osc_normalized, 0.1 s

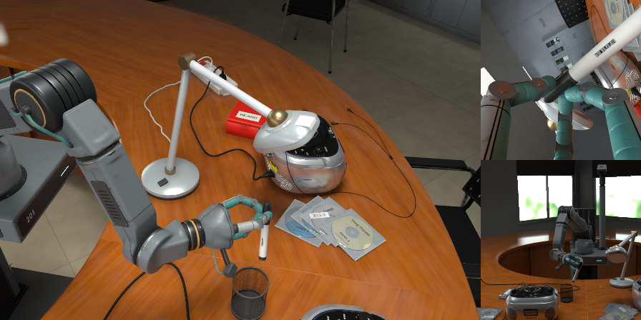R 738 -41 1009, 80 60 -10, -55 65 -53, 11, tips 0 -15 144, 3 13 140, -7 11 142. Camera 750 -671 1663, -8 77 -63, 99 16 6

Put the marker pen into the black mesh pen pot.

[0.031, -0.076, 0.006, 0.057, 0.099, -0.056, 0.73, 0.000, 0.000, 0.000, 0.000, 0.000, 0.000, 0.000, 0.000, 0.000]
